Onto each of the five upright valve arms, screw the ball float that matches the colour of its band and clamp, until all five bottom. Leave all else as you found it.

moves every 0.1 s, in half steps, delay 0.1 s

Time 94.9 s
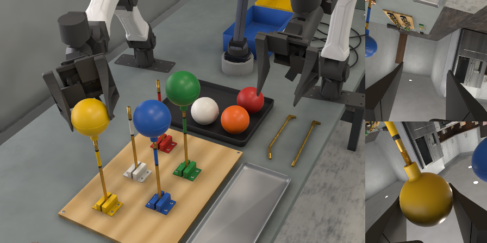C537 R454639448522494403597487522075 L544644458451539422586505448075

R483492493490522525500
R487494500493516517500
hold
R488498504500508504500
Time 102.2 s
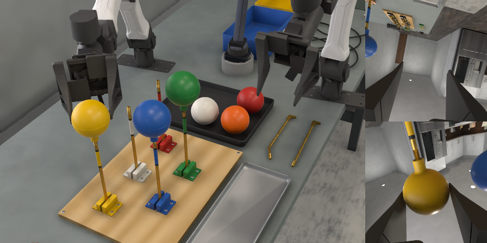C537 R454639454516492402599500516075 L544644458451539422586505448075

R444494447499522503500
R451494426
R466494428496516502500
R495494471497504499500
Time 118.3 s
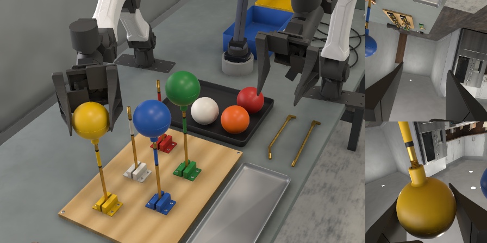C537 R455640445516492402599500516075 L544644458451539422586505448075

R540498558502484499500
R521496590502490499500
R500492612502496499500
R482484625500500500500
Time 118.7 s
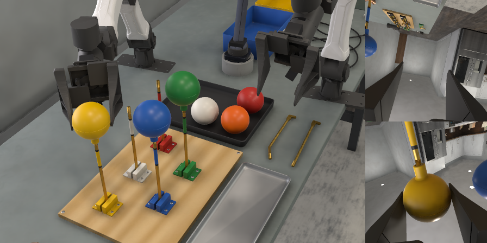C537 R454641453516491402599502516075 L544644458451539422586505448075

R471478629500502500500
R474480627500504500500
R488502627504502500500
R522522623513498498500
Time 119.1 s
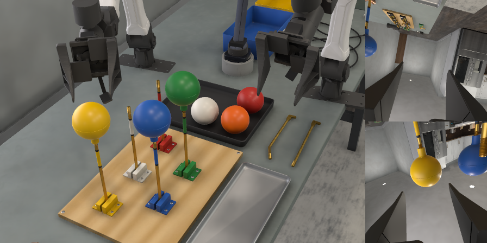C537 R450639475514493401599502514075 L544644458451539422586505448075

R549530619517496498500
R558536614520496499500
R566540613521494498500
R566552610525492496500
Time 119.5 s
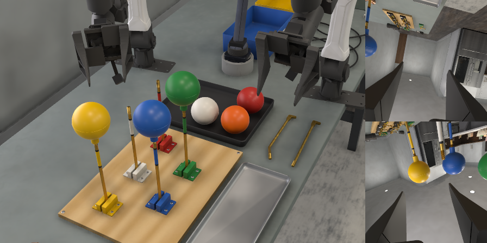C537 R458644494516502401599499516075 L544644458451539422586505448075

R568562604527492495500
R580572587532490493500
R595576569536490491500
R605570552538490490500
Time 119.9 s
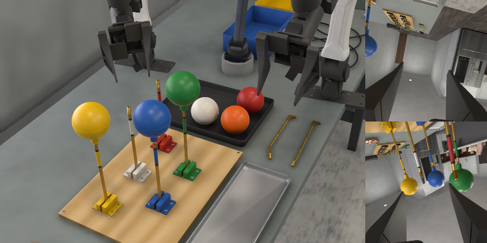C537 R471653510522517404598492521075 L544644458451539422586505448075

R611564543538490490500
R611562547537488493500
R611564552538488496500
R607566558538490501500
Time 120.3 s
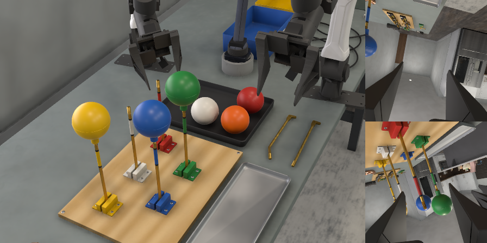C537 R490665517529536411595482524075 L544644458451539422586505448075

R604568560538490503500
R586576555532492506500
R568582546526494507500
R547572530517496507500
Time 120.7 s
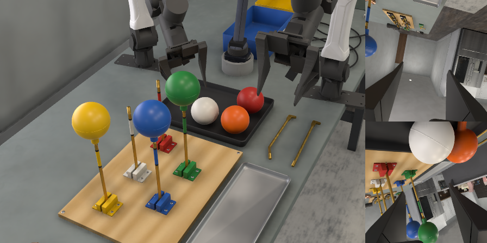C537 R507677527534553422594478525075 L544644458451539422586505448075

R528562520512498505500
R514544511
R507528505505500502500
hold
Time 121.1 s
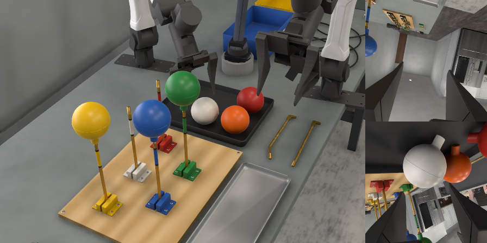C537 R512685529534558426594478526075 L544644458451539422586505448075

hold
R505520502
R509532500501500502500
R511542499
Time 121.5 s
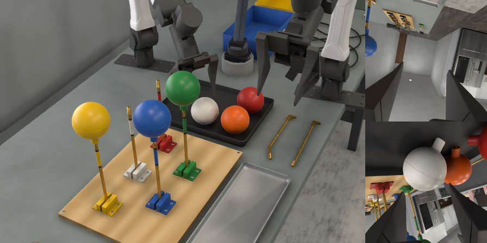C537 R513686529534559426594478526075 L544644458451539422586505448075

R512542496
R510540497
R508538498
R504542504
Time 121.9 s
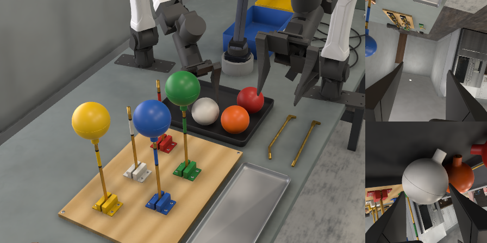C537 R515691528534558426594478526075 L544644458451539422586505448075

R503542505
R503534505
R502528504
hold
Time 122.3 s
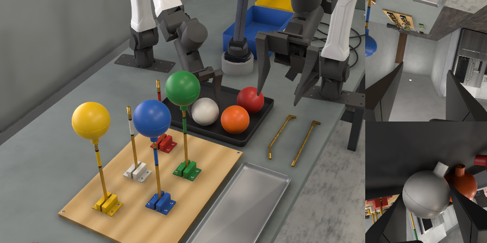C537 R515696528534558426594479526075 L544644458451539422586505448075

hold
hold
R498512505503500501492
hold
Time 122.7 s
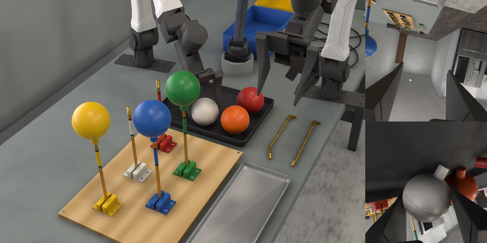C537 R515697528534559426594479526075 L544644458451539422586505448075

R500512504503500501492
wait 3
R498470510498500501500
R495430512493498499500
R481390507487494500500
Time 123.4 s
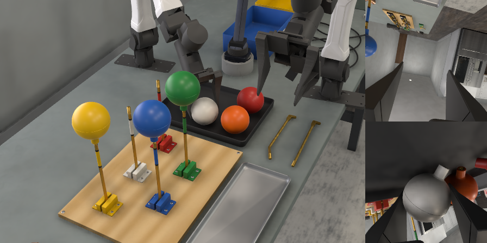C537 R515696529533559427594479526074 L544644458451539422586505448075

R470364490478490500500
R457360472470486504500
R443368457467486510500
R432378454463486516500
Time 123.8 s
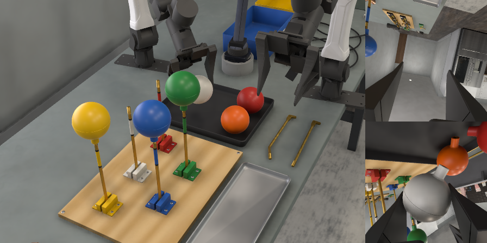C537 R509677528536552422593485534074 L544643458451539422586505448075

R428382455462484519500
R426380459459486521500
R427376463457486522500
R427376472458488523500
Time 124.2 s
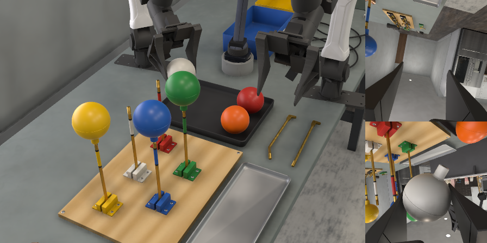C537 R497659520538540416590504543074 L544643458451539422586505448075

R427380476459490525500
R430386468457490526500
R434394453457490526500
R443406432459488525500
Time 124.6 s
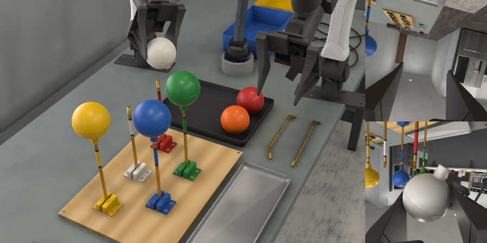C537 R484641515538526411585528545074 L544643458451539422586505448075

R450420409461488524500
R451442393462486523500
R448460387464486522500
R446476384466488522500
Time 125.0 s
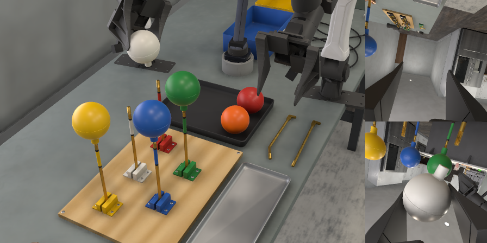C537 R476631501543513411576549543074 L544643458451539422586505448075

R450490387468488521500
R469508399475490517500
R491526420482492513500
R501540444
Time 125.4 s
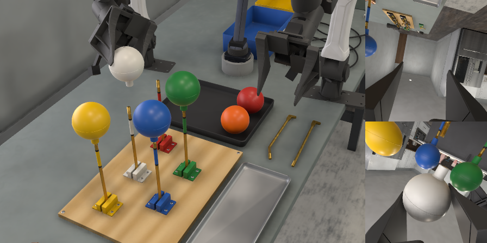C537 R469631483548505412566563540074 L544643458451539422586505448075

R499540462497500504500
R500524478
R501512488
hold
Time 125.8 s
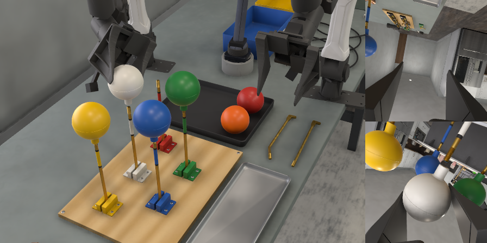C537 R469637477548505413565565539074 L544643458451539422586505448075

hold
R500500491
R499496489497500499500
R500506491
R500516496500498500500
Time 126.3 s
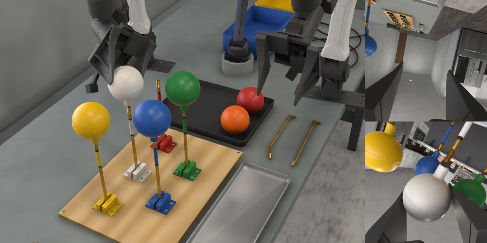C537 R469638477548505412565564539074 L544643458451539422586505448075

R501518497
R502520499500498500500
R500530500504500500500
R501538502508500498500
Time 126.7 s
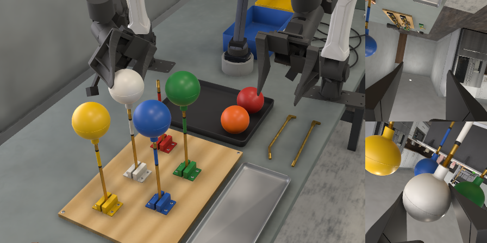C537 R468640477548504413565564540074 L544643458451539422586505448075

R498536501508500498500
hold
R501536502
R501536502511500499500
hold
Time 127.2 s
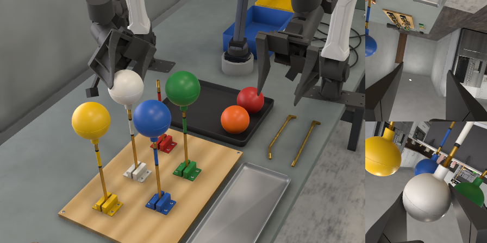C537 R469640477549504413566564540074 L544643458451539422586505448075

hold
R500530504510512497500
R504524507509524496500
R501516506507534496500
R500508504504538496500
R498496501500536496500
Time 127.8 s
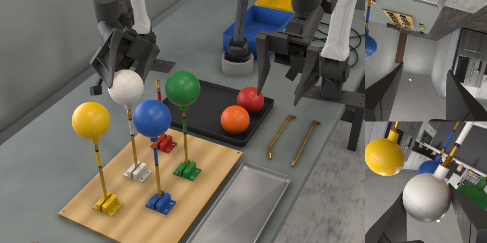C537 R469640477539503408570563532074 L544643458451539422586505448075

R497482499494532496500
R498466501487524497500
R498450501481518498500
R499448503
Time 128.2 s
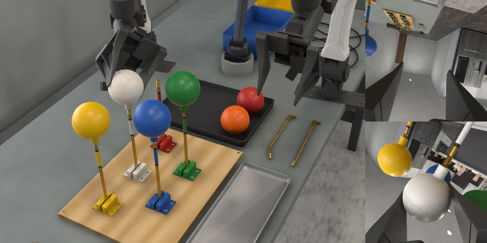C537 R468639476521503402577562518074 L544643458451539422586505448075

hold
hold
R492462502485504501510
R487472500488506499500
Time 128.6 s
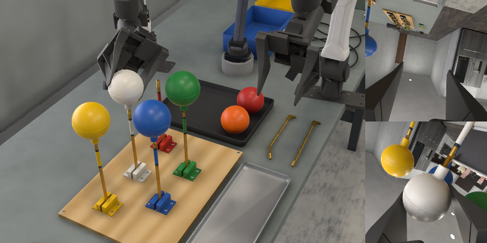C537 R468639476517503402577561515074 L544643458451539422586505448075

R487468493488502490500
R492462484487500478500
R494462479488498468500
R493462472489498461500
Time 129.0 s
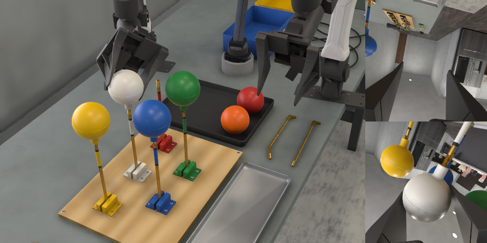C537 R467639476517502402580558516075 L544643458451539422586505448075

R493462472490498458500
R493462472489498456500
R493460477489498456500
R490462480490498458500
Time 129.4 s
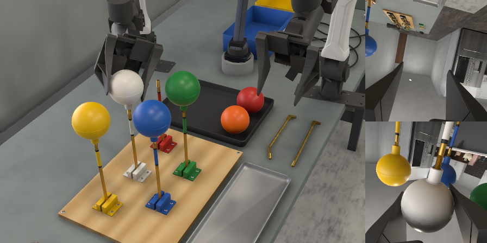C537 R468640473520500402591537519075 L544643458451539422586505448075

R489472488493498459500
R486482494495500460500
R485484496495500462500
R483484497494502470500
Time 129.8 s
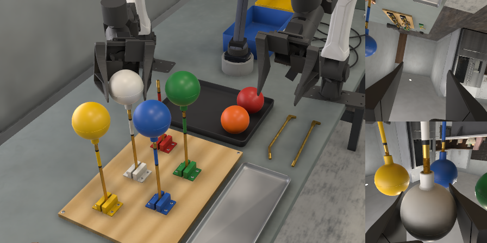C537 R469641471523497403597513522075 L544643458451539422586505448075

R480484496493504481500
hold
hold
hold
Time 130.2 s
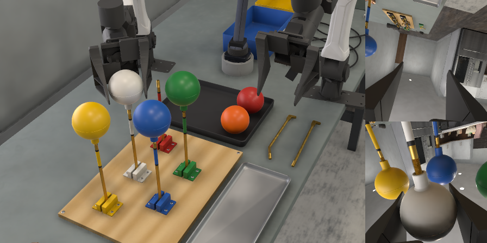C537 R469641471524494403597501524075 L544643458451539422586505448075

R500486504494498496500
R521484519496490497500
R531488554498482496500
R532490582499480498500
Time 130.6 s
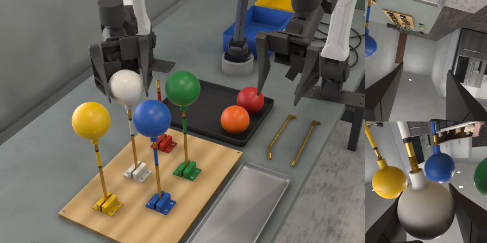C537 R470639472526493404597500526075 L544643458451539422586505448075

R514490572497488499500
R494490532497500499500
R474488475496512500500
R455486433494522501500
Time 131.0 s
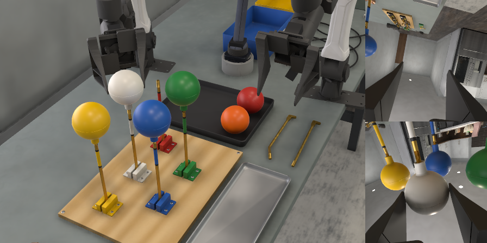C537 R468640480526494404597500526075 L544643458451539422586505448075

R467484412
R477484418494516501500
R496484466496504500500
R518486518497492499500
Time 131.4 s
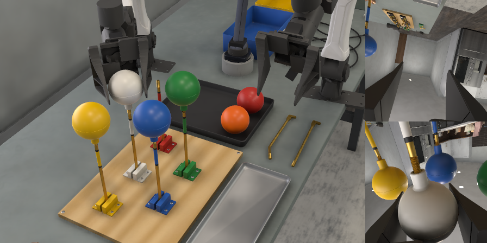C537 R469640469525493403597500525075 L544643458451539422586505449075

R529488562499484498500
R528492591499482498500
R507492577499492498500
R490492538497502499500
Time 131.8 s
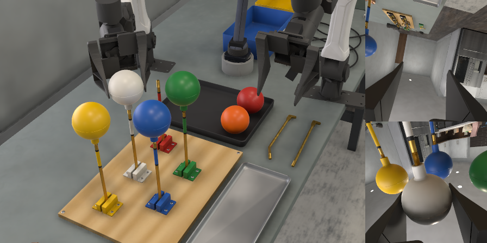C537 R470639478528493404596500528075 L544643458451539422586505448075

R471492479496514500500
R455492438495524503500
R466488414
R476488420494516501500
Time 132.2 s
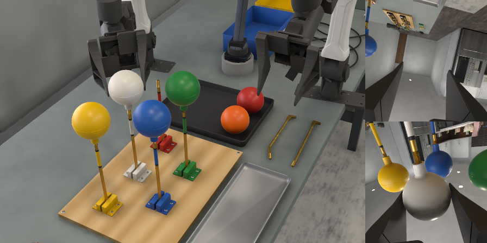C537 R468640475525493403597500525075 L544643458451539422586505448075

R495490469497504499500
R517492521499492498500
R529494562499484498500
R528498591501480497500
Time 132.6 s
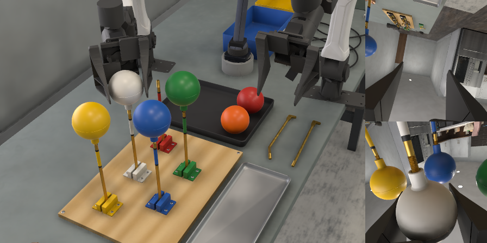C537 R471639471527492404596500527075 L544643458451539422586505449075

R506498575500490500500
R491496536500502500500
R473494478498514501500
R458492434496524502500
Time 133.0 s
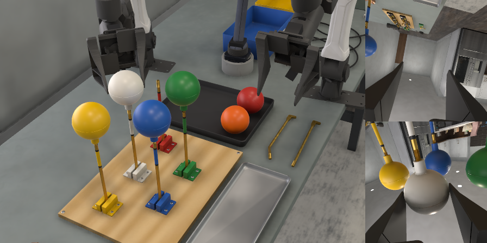C537 R468639480527493404596500527075 L544643458451539422586505448075

R466492414
R476492420496516500500
R496494470497504499500
R519496520499492498500
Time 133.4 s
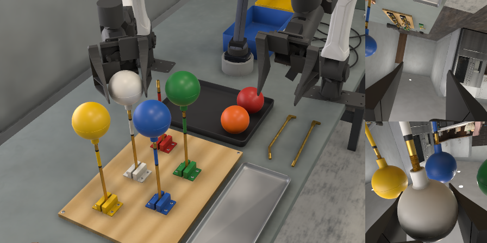C537 R469639470525492403597500525075 L544643458451539422586505449075

R532498560499484498500
R532500587502482499500
R510500573502492499500
R493498535500500500500
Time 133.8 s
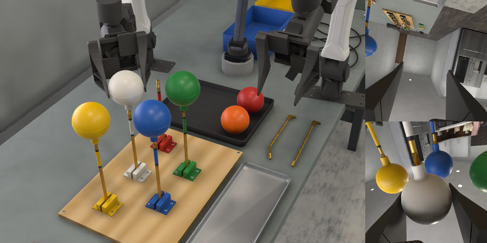C537 R470639478527492404596500527075 L544643458451539422586505448075

R474496480498512501500
R458496438496522502500
R467494416
R478494421496516502500
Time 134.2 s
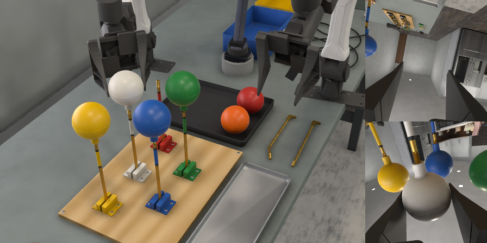C537 R469640475524492403597500524075 L544643458451539422586505448075

R496494470498504501500
R518496522500492500500
R531498567502482499500
R531498597502480499500
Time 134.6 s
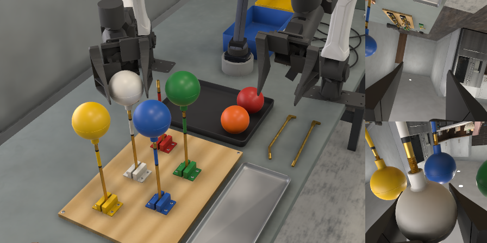C537 R471639471526492404596500526075 L544643458451539422586505449075

R512498577502490499500
R497496533498500501500
R477494476496512502500
R458494438496522502500
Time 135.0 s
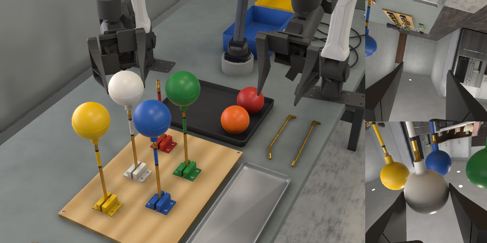C537 R469640480526493404597500526075 L544643458451539422586505448075

R464494415
R476494420496516502500
R497492468497504499500
R521494519499492498500
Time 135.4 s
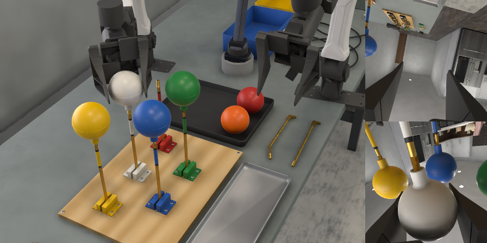C537 R469640470524492403597500524075 L544643458451539422586505449075

R531496563499484498500
R531500592500480500500
R509500576500490500500
R493498535500502500500
